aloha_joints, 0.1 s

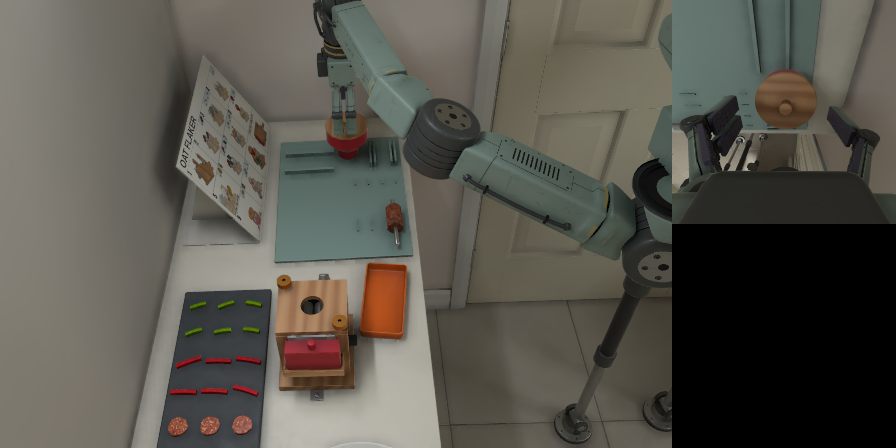R joints 24 109 94 56 71 98 110, 617 -511 874, 0 1 -100, -17 -99 -1, 107. Torso joints 529. Camera 783 595 1728, -8 -68 -73, -98 17 -5
[0.412, 1.907, 1.646, 0.979, 1.246, 1.707, 1.914, 0.89, 0.529]

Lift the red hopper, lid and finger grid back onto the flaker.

[0.407, 1.896, 1.649, 0.995, 1.255, 1.684, 1.906, 0.89, 0.529]
